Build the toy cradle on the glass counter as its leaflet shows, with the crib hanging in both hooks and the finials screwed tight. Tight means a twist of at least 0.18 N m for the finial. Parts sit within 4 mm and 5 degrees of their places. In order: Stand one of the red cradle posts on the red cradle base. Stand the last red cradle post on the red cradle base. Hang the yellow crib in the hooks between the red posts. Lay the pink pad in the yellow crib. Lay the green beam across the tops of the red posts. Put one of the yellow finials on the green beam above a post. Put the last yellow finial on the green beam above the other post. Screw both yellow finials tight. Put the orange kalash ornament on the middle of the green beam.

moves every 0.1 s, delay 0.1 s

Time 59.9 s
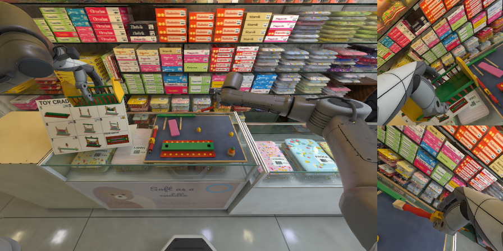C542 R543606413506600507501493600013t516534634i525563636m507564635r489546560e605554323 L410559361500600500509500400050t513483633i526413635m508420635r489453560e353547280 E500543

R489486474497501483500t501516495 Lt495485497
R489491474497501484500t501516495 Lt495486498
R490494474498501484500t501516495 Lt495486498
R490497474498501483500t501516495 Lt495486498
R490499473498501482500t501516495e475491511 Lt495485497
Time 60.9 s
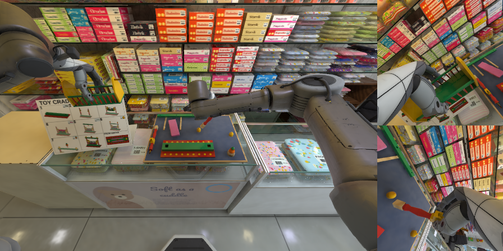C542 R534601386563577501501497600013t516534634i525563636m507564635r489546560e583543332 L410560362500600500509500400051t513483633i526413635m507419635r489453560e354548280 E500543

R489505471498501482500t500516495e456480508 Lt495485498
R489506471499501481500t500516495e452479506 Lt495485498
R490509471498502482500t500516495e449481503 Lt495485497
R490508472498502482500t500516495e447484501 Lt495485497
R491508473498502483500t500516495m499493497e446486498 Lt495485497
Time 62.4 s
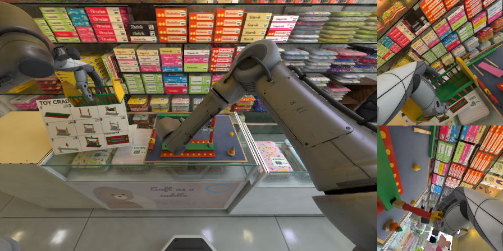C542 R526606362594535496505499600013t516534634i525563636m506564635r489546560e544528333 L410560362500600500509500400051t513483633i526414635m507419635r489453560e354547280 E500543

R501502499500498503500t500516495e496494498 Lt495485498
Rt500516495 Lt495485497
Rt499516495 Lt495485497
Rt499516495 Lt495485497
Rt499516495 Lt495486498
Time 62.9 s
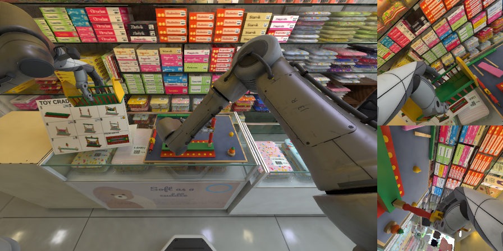C542 R526607362593537498503499600013t516534634i525563636m506564635r489546560e543525332 L410560362500600500509500400051t513483634i526414635m507419635r489453560e354547280 E500543

Rt499516495 Lt495486498
Rt499516495 Lt495486498
R502500499t499516495 Lt495485498
Rt499516495 Lt495485498
Rt499516495 Lt495485498
Rt499516495 Lt495485497
R501499499t499516495 Lt495485497
Rt499516495 Lt495485497
R501499499501499500500t499516495e496498499 Lt495486498
Rt499516495e493496498 Lt495486498
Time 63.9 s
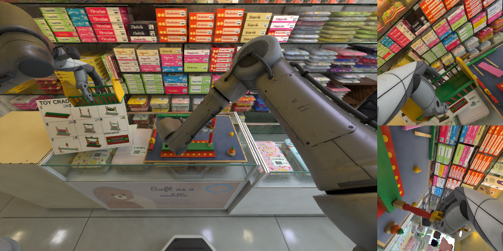C542 R526607363593537498502499600013t516534634i525563636m506564635r489546560e543525332 L410560362500600500509500400050t513483633i526414635m507419635r489453560e354547280 E500543

R500501498t499516495e492497498 Lt495486498
R500503498t499516495e491498498 Lt495485498
R501504499t498516495e489496497 Lt495485498
R501505499t498516495e491496497 Lt495485498
R501503499500500501500t498516495i499491497m500494498 Lt495485497
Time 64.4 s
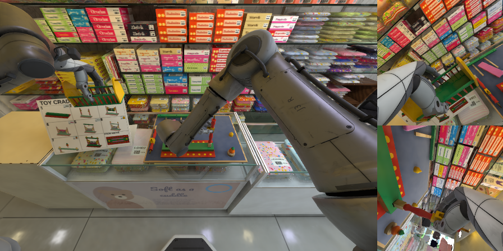C542 R526609363593537499502499600013t516534634i525563636m506563635r489546560e538522331 L410560362500600500509500400050t513483634i526414635m507419635r489453560e354547280 E500543

Rt498516495 Lt495485497
Rt498516495 Lt495485497
Rt498516495 Lt495486498
Rt498516495 Lt495486498
R502500499499499501500t498516495e498498499 Lt495486498
R502500499498498501500t498516495e496495498 Lt495485498
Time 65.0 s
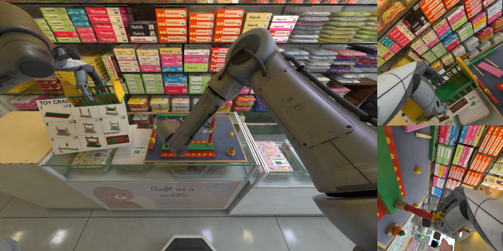C542 R526609363593538499502499600013t516534634i526563636m506563635r489546560e538521331 L410560362500600500509500400051t513483634i526414635m507419635r489453560e354547280 E500543

R502501499t498516495e493495497 Lt495485498
R501503498t498516495e491497497 Lt495485498
R501505498t498517495e494502499 Lt495485497
R502506499t498517495e497505501 Lt495485497
R502504500t498517495 Lt495485497
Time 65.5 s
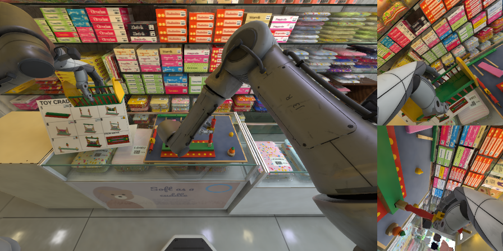C542 R526610363592538500500500600013t516534634i526563636m506563635r489546560e535520330 L410560362500600500509500400050t513483634i526414635m507419635r489453560e354547281 E500543

Rt498517495 Lt495486498
Rt498516495 Lt495486498
R501500498t498516495 Lt495486498
Rt497515495 Lt495485498
R501499499t497515495i499491497m500494498 Lt495485498
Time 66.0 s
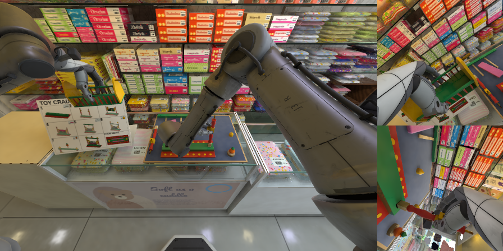C542 R526611363592539500500500600010t516536634i526562635m506562635r489546560e535520330 L410560362500600500509500400050t513483634i526414635m507419635r489453560e354547280 E500543

R501498499t497515495 Lt495485498
Rt497515495 Lt495485497
R501499498t497512496i498492497m500495498 Lt495485497
R500501498t497510497i498493498m500496498 Lt495485497
R500502498t497511497 Lt495486498
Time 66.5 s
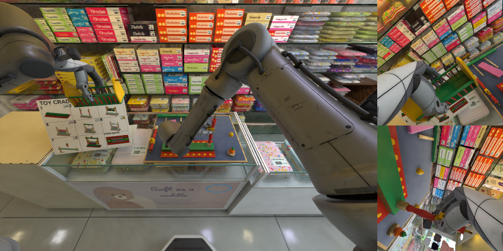C542 R526611363592539500500500600012t516535634i527562636m507563635r489546560e535520329 L410560362500600500509500400050t513483634i526413635m507419635r489453560e354547280 E500543

R501504498t497513496 Lt495486498
R502505499t498515495i498492497m499495498 Lt495486498
R502503500t497514496i499495498 Lt495485498
R501501499t497512497 Lt495485498
Rt497514496m500492497 Lt495485498i500509500
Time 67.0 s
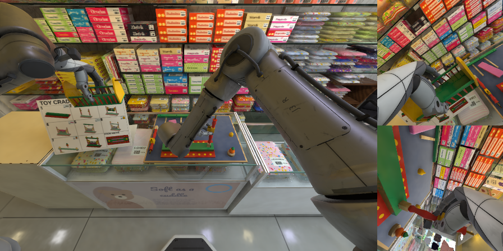C542 R526612363592538500500500600011t516535634i526559635m506564636r489546560e535521330 L410560362500600500509500400050t513483634i526414635m507419635r489453560e354547280 E500543

Rt497516495i499496498 Lt495485497
Rt498517495m500491496 Lt495485497
R501499499t497516495 Lt495486497
R501498499500499501500t497516495 Lt495486497
R501498499500497500500t497516495m499490496 Lt495486497
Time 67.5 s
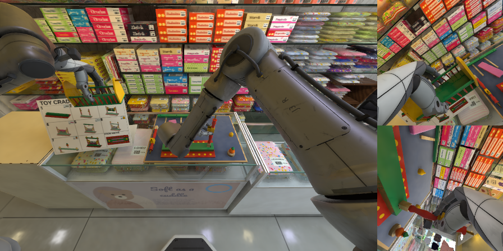C542 R526612362592539500500500600010t516536634i526559634m507564636r489546560e535521330 L410560362500600500509500400051t513482633i527413635m507419635r489453560e354548280 E500543

R501499498500496498500t497516495i499496499 Lt495486498
R501499497500495497500t497515495m500490495 Lt495486498
R500499497501495497500t497514495 Lt495486498
R500499497501497498500t497514495m500489495 Lt495486498
R501499498t497515495 Lt495486497
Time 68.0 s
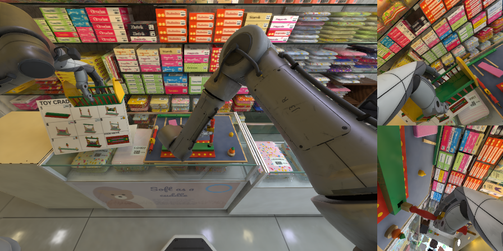C542 R526612362593535507492500600009t516536634i526559634m507565636r489546560e533521329 L410560362500600500509500400051t513483633i527413635m507419635r489453560e354547280 E500543

Rt496509497i499499500m499492496 Lt495486497
Rt496509497 Lt495486497
Rt496509497 Lt495486498
R501498498499498502500t496510497 Lt495486498
R501498498499496504500t496510497 Lt495486498
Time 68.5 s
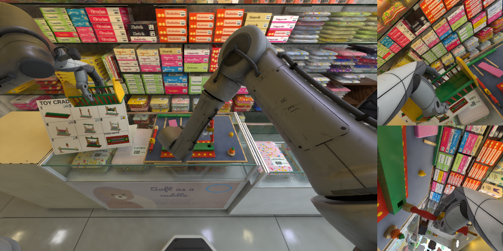C542 R526612362593535508491500600010t516536634i525559635m506564636r489546560e534520329 L410560362500600500509500400051t513483633i527413635m507419635r489453560e354547280 E500543

R502497497499495504500t496510497 Lt495486498
R502497497498495504500t496510497 Lt495486498
R501498497498495504500t495510497 Lt496486498
R501498497498495504500t495510497 Lt496486498
R501498498499497503500t495510497 Lt496486498
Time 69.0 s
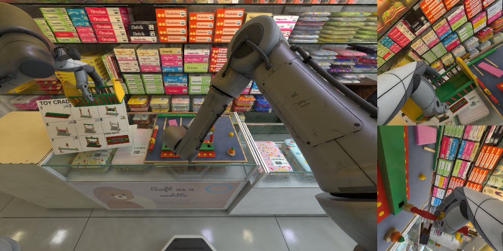C542 R525611361589542516481503598010t516536634i525559635m506564636r489546560e540516329 L410560362500600500509500400051t513483633i527413635m507419635r489453560e354547280 E500543

Rt495510497 Lt496486498
Rt495510497 Lt496486497
Rt495510497 Lt496486497
Rt495510497 Lt496486498
R500499498499501502500t495510497 Lt496486498
R499499498497502503500t495510497 Lt496486498
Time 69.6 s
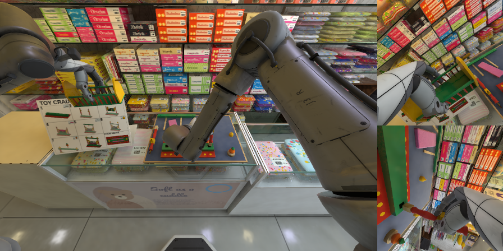C542 R525611361588545516480503598010t516536634i525559635m506564636r489546560e541515329 L410560362500600500509500400051t513483633i527413635m507419635r489453560e354547280 E500543

Rt495510497i500499500 Lt496486498
Rt495510497 Lt496486498
Rt495510497 Lt496486498
R501499498t495510497 Lt496486498
Rt495510497m500492496 Lt496486498
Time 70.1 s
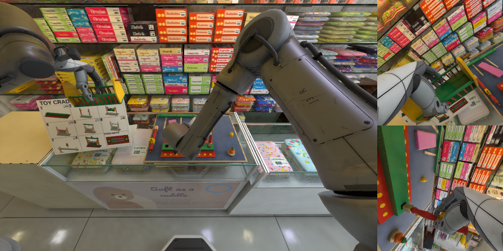C542 R525611361587547514481505598010t516536634i526559635m506564636r489546560e542515329 L410560362500600500509500400051t513483633i527413635m507419635r489453560e354547280 E500543

Rt495510497 Lt496486498
R501499499500500502500t495510497 Lt496486498
R502499500499500503500t495510497 Lt496486498
R503499500498500503500t495510497 Lt496486498
Rt495510497 Lt496486498
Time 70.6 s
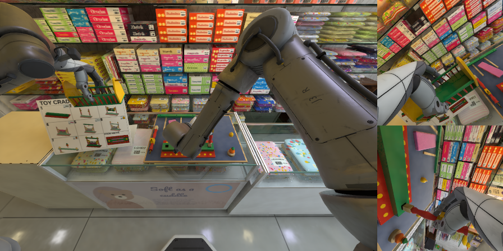C542 R525611361586550513481506598010t516536634i526559635m506564635r489546560e544514329 L410560362500600500509500400051t513483634i527413635m507419635r489453560e354547280 E500543

Rt495510497 Lt496486497
Rt495510497 Lt496486497
Rt495510497 Lt496486498
R501499499500500501500t495510497 Lt496486498
Rt495510497 Lt496486498
R501500499500501501500t495510497 Lt496486498
